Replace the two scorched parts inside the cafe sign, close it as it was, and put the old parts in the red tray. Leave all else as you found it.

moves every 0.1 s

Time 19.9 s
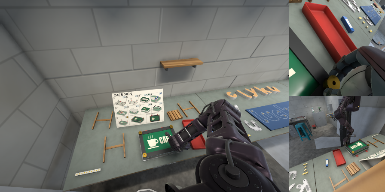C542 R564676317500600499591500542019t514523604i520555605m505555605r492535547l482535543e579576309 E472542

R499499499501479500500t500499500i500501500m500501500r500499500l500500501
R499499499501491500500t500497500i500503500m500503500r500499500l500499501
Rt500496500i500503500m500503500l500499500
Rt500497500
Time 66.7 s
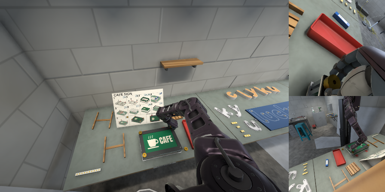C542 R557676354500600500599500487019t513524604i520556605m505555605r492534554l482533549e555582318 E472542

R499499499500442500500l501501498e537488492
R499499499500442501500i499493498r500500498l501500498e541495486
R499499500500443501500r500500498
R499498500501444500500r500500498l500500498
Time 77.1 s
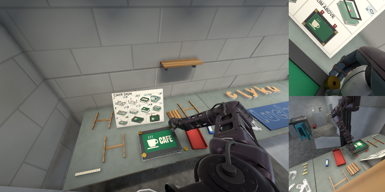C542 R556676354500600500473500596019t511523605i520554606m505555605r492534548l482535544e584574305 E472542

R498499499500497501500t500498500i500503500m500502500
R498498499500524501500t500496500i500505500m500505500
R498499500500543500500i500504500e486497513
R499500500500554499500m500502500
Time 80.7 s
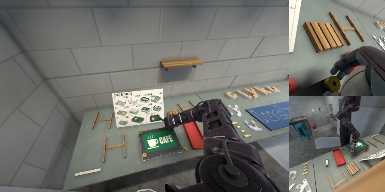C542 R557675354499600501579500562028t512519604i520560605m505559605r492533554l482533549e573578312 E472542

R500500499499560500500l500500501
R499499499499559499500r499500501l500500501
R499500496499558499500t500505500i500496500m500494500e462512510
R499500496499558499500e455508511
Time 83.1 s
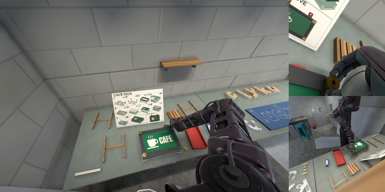C542 R556675354500600500508500600019t511523604i520555605m505554606r492535547l482535543e580574309 E472542

R496500500500450500500t502511497i500495498m500493497r500501500
R497500499499464500500t501504499i500499499m500498499r500501500
R497500498500483500500t501499500i500502500m500501500r500499500
R496500499500511501500t501497500i500504500m500503500r500499500
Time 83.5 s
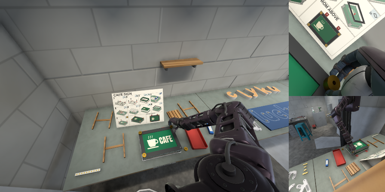C542 R556675354500600500467500595022t511522604i520557605m505556606r492535547l482535543e585574304 E472542

R497499500500536501500t501496500i500504500m500503500
R498499500500551500500i500502500m500502500
R501500499500557499500t500499500
R501501499500559499500m500502500r500500501l500500501e474512514
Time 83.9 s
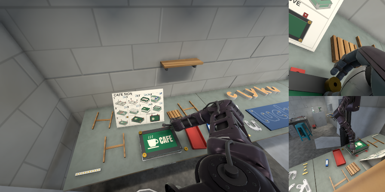C542 R556675354499600500537500593028t511519604i520559605m505558606r492535547l482535543e580576308 E472542

R501501498500560500500t500501500r500499502l500500502
R500500499500559500500t501501500r500498502
R500500498499559499500r500499505l500499503e467515512
R500499498499560499500
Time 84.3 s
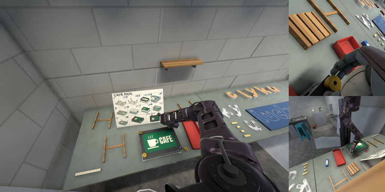C542 R556676354499600500590501544028t512519604i520559605m505560606r492533550l481535545e569581313 E472542

R499499498499559499500t501505500i500496500m500494499r500500506l501498505e464513509
R500500496499559499500e458510511
R499499498500556499500i500496500m500494500r500500502e455508509
R498498500500540499500t501500500m500495500
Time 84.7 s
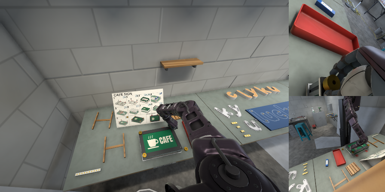C542 R557676354500600500589500455022t512522605i520556605m505555606r492533556l482533550e552586317 E472542

R498498500500518500500t501501500i499500500m501500500
R499498499500485500500t501506499i499497499m500496498e507489504
R499499498500458500500t501512497i499494499m500493497r500500498l500500498
R500499498500445500500t501516496i499492498m499491497
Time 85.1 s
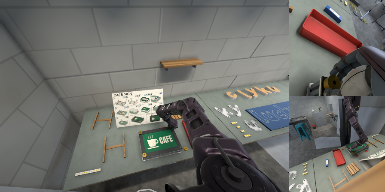C542 R557675354500600500596500473020t513523605i519556605m505555606r492534555l482533550e553583319 E472542

R499499498500443500500m500492497r500500497l501500498e534484496
R499499498500443500500t500515495i500492498m500492497l501500498e539493489
R499499499500444501500r500500498e540496485
R499499499500443501500i499492498r500500498l500500498
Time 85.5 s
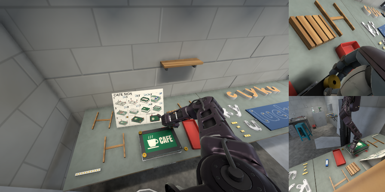C542 R557675354500600500579500562019t514524604i520555605m505555606r492533552l483533547e568578315 E472542

R499499500500443500500
R498499499500443500500r500500498l500500498e531494483
R498499499501444501500
R498498500501445501500r500500498l500501498
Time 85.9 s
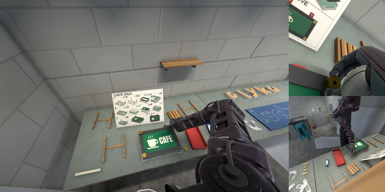C542 R556676354500600500517500599019t513524604i520555605m505555606r492533550l482533545e581575308 E472542

R498498500500450501500t500511497i499495499m500493498
R499499499500464500500t500504499i500499499m500498499r500501500l500500501
R498499499500483500500t500499500i500502500m500501500r500500501
R497499499500511500500t500497500i500504500m500504500
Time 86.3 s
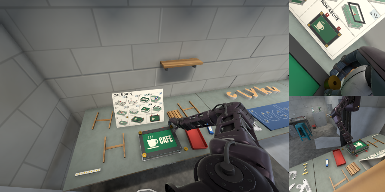C542 R556675354500600500467500595022t512522604i520556605m505556606r492534550l482533545e585575304 E472542

R498499500500535501500
R499499500500549500500e484501513
R500500499500556499500
R500500499500558499500m500501500r500500502l500500501
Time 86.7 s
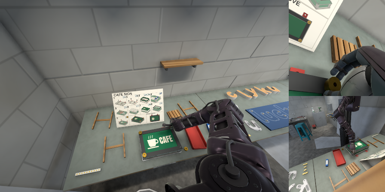C542 R556675355499600501537500593026t512520604i520559605m505559606r492533550l482533545e580575309 E472542

R500500498499559499500r500500503l500499502e472512513
R500500498499559499500l500500503
R500499498500559499500r500501503l500500503
R500500497500559499500e468515509
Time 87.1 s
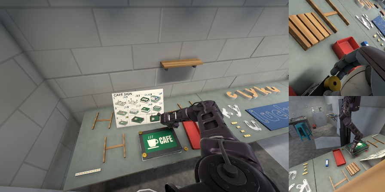C542 R557675355499600501590500544027t512520604i520559605m505560606r492533553l482533548e569581313 E472542

R499500497499559500500t500504500i500495500m500494499r499500502l500500502e464512510
R499500498499559500500e458509511
R499499498499555499500t500504500i500495500m500494500e456509509
R498498499500539499500t500499500i500500499m500495500
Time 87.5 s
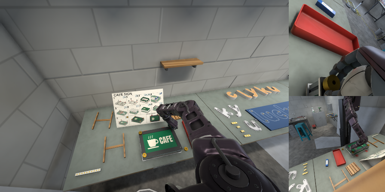C542 R557675354500600500590500456021t511522605i520556606m505555606r491533555l482533550e553585317 E472542

R498497500501522500500t502505499i500498499m500499499e481507502
R499498499500509500500t502510497i499494498m500495497r500501498l501500498
Rt502515496i499491498m500493496r500500497
hold
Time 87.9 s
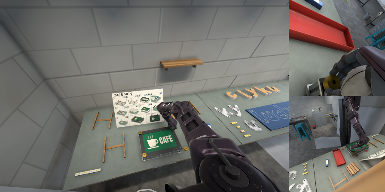C542 R556675354500600500583500445019t513524604i520556605m505555605r491534553l482533548e547587317 E472542

Rt501511497i499492498m500493497r500500498l501500498
R499499499500496500500t501508498i499494499m500494498r500500498
R500499499500477500500r500500498l501500498
R500499499500456500500r500500498l500500498
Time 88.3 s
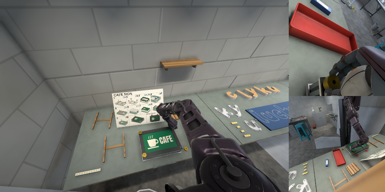C542 R557675354500600500594500465019t513524604i520556606m505555605r492533551l483533546e550585318 E472542

R500499499500445500500t501510498i499493498r500500498
R499499499500443501500t501512497i499492498m500493497r500500498l500500498e534484496
R499499499500442501500t501514496r500501498e540492489
R499499499500443501500l500501498e543496483
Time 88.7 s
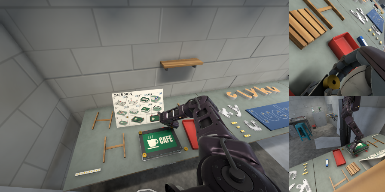C542 R557675354500600499589501546019t513524604i520555605m505555605r492534549l482533544e564578317 E472542

R498499500501443500500
R498499500501443500500t501513496r500501499
R498499500501443500500
R498499500500443500500
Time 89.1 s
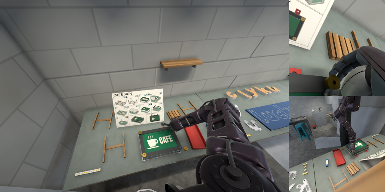C542 R556675354500600500527500596019t512524604i520555605m505555605r492535548l482534543e578575310 E472542

R497498500500446501500
R497498500500450501500t502510498i499494499m500494498r500501499l500501500
R498499499500464500500t501504499i500499499m500498499r500501500
R498499498500483500500t501500500i500502500m500501500r500499500l500499500
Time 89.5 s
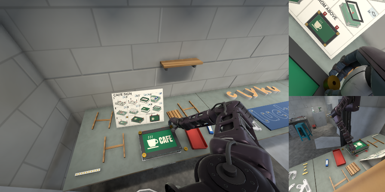C542 R556675354500600500466500594020t511523604i520555605m505555605r492536547l482535543e585574305 E472542

R497499499500510501500t500497500i500504500m500504500r500499500l500499500
R498499500501534501500
R499499500500550500500
R500500499499557499500e479506514
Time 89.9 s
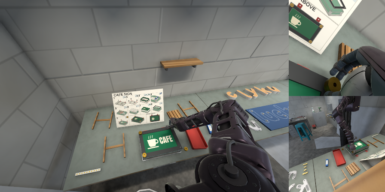C542 R556675355499600500515500599026t511520604i520558606m505559605r492534547l481534543e583574307 E472542

R500500498499559499500t501500500i500501500r500500502l501500501
R500500498500559499500r500499503l501499503e472511514
R501500498499559499500r500501504
R500499499499560499500r500500505l500499505
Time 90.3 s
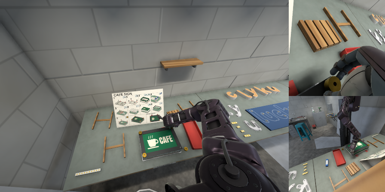C542 R556675355499600500584501554027t512520604i520559606m505559605r492534551l482533546e572579313 E472542

R500500497499559499500e467515510
R500500496499559499500t501505500i500494500m500495500r500499504l500500504e464513510
R499500497499559499500e459509510
R498499497499556499500i500494500m500495500e457510508
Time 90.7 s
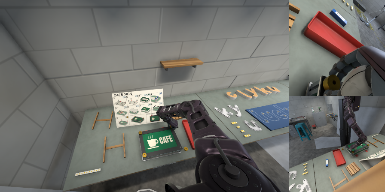C542 R557675354499600500596500472021t512522605i521555606m505555605r492534555l482532550e557584317 E472542

R498498499500539499500t500499500i499498500m500495500
R498498499t501505499i499495499m500498499l500500499e483504502
R499498499500485500500t501510497i498492497m500494497r500500498l501500498e504488505
R499498499500458500500t502516495i498490496m499493496
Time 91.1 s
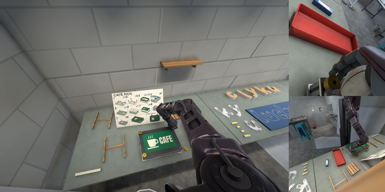C542 R556675354500600500591500458020t513523604i521555606m505555606r492534555l482532550e550584318 E472542

R499498498500445500500t501514496i498490497m499492497r500500497l501500498
R499499498500442500500l501500498e536487494
R499499498500442500500r500500498e541495487
R499498499500442501500r500500498l500500498e542495484
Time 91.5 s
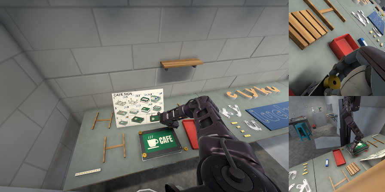C542 R557675354500600500588500548019t513524604i520555606m504555605r492533552l483533547e564578316 E472542

R499498499500443501500r500500498l500500498
R498498499500443500500e535493482
R498498499501443500500t500513496m501493497r500500498l500500498
R498498499501443501500t500511497i499492497m501494497r500500498
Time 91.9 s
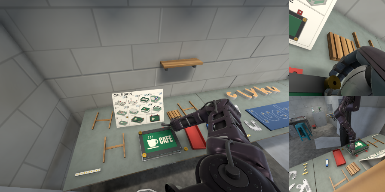C542 R556675354500600500524500597019t512523604i520554606m505555605r492533550l483533545e578576309 E472542

R498498499501446501500t500513496m501493497l500501499
R498498499500451500500t501510497i499494498m500495498
R499498498500465500500t501504499i500498500m500498499l500500501
R499498499500483500500t501499500i500502500m500501500r500500501
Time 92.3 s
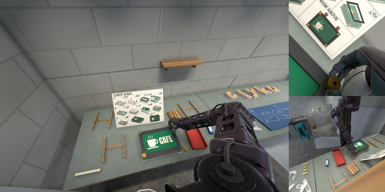C542 R556675354500600500464500593020t512523604i520555606m505555605r492533549l482533544e585575304 E472542

R498498499500509501500t500497500i500503500m500503500
R498498500500533501500t500497500i499504500m500504500e489496511
R499499500500548500500
R500500500500555499500i500503500r500500501
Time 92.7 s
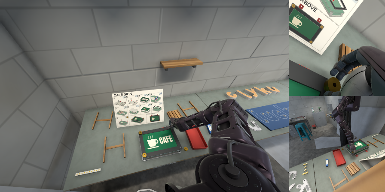C542 R556675355499600500503500600026t512520604i520558606m505559605r492533550l482533545e582574308 E472542

R500501498499557499500r500500502l500500501e476511514
R500500498499557499500
R499499499500558499500t501500500l500501503
R500500498500558499500i500499500r500500502l500500503e469514512
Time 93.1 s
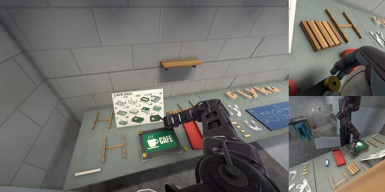C542 R556675354499600500582500557028t512519604i520560605m505560605r492533552l482533547e573578312 E472542

R500500498499558499500
R499499499499558499500t500504500i500494500m500495500r499501504l500500502
R499500498499559499500e461512508
R499500497500555499500i500494500m500495500l500500501e458508509
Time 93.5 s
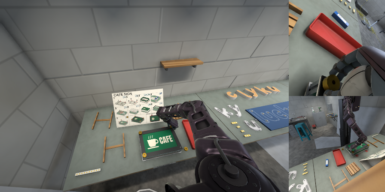C542 R557675354500600499597500477022t512521604i520556606m505556605r491534555l482533550e558584316 E472542

R498498500501539500500t500499501i500500499m500495500e468505506
R498498500500521500500t501503499i499497499m500498499
R499498499500508500500t502508498i499494498m500495498r500500498l500500499
R499499498t502514496i499491498m500492496l501500498
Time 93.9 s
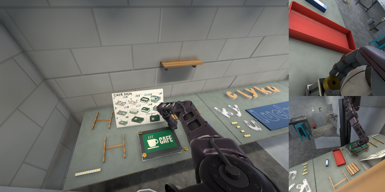C542 R557675354500600500587500450021t513522604i520555605m505555606r491534556l482533550e549586318 E472542

Rt501511497i499492498m500493497r500500497
Rt501511497l501501498
R499499499500496500500r500500498l501500498
R499498499500477500500t501512497r500500498e511486505
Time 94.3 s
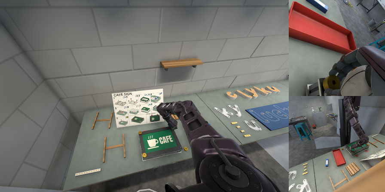C542 R557675354500600500589500455019t513523604i521555605m505555605r492534552l483533547e550586317 E472542

R499498499500455500500t500513497i498491498r500500498l500500498
R500498499500445500500r500500498l500500498
R499498498500443500500m500493497r500500498e536487493
R499498498500443500500t501513496r500500498l500500498e542495486
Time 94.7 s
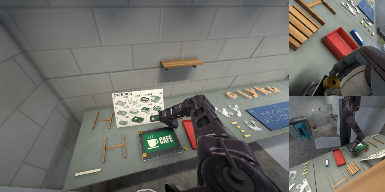C542 R557675354500600500595500532019t512524604i520555606m505555605r492534550l482533545e561578318 E472542

R499498499500443501500e543497482
R499498499500443501500
R498497499501442500500r500501498l500501499
R498499499501442500500
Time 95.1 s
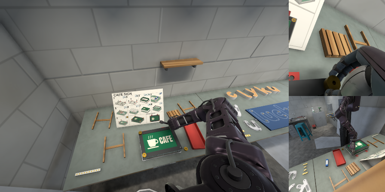C542 R556674354500600500539500592019t511523604i520554606m505555605r492534548l482534543e576575311 E472542

R499500499500444500500
R500499499500446500500
R499499499500452501500t502510498i499494498m500495499r500501500
R500500499500466500500t501504499i500498499m500498499
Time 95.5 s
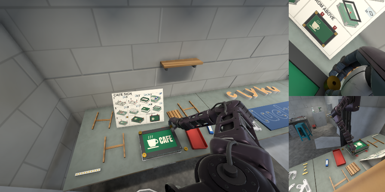C542 R556674354500600500467500594019t511523604i520554606m505555605r492535547l482534543e585573305 E472542

R500501499500484500500t500499500i500501500m500501500r500499500
R498500500500509501500t500497500i500504500m500503500r500499500
R498499500500530501500t500497500m500503500
R498499500500545500500i500503500
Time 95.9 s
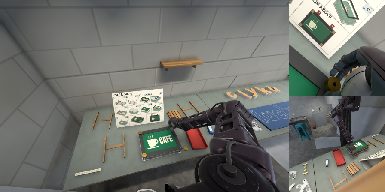C542 R556675354499600500478500598025t511520604i520557605m505558605r492534548l482534543e585574305 E472542

R500500499500552499500i500503500
R500500498500556499500t501500500r500499502l501498502e478509513
R500500498499556499500r500499505l500499504
R499499499499556499500r500500504l500499504
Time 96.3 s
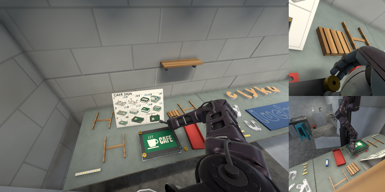C542 R556675354499600500561500579027t512519604i520560605m505559605r492533551l482533546e577577310 E472542

R499500499500556499500t501500500r500500503e469514513
R499500499500557499500r500500502
R499499500500557500500t501504500i500494500m500495500r500500504l500500503
R499500498500556500500e465511510
